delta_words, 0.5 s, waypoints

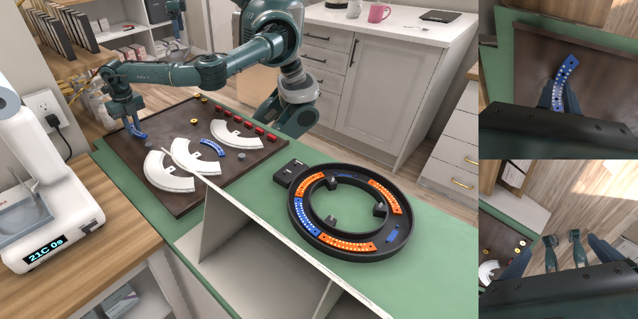R -271 326 1225, 0 100 0, -4 0 100, 110. L -397 522 792, -1 100 0, 74 1 67, 20. Base. Camera 559, -3 65 76, 100 5 0

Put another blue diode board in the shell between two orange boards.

R right 0 L right 90 up 39 near 49 ccw 15 close 10 B500500500
